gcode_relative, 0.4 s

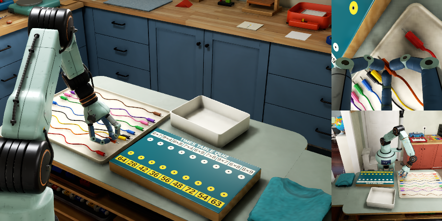R 451 170 831, 6 -49 -87, -12 86 -50, 12, tips 0 -13 131, 12 7 131, -12 7 131. Base. Camera -496 -724 1669, 71 50 -49, 57 -82 -2

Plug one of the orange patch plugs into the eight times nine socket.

G91 G1 X0.0 Y0.0 Z0.0 A0.0 B0.0 C0.0 S0.0
M100 (thumb) 0.0 3.1 -1.1
M100 (index) -3.3 -1.1 -2.9
M100 (middle) 4.0 -1.2 -2.3
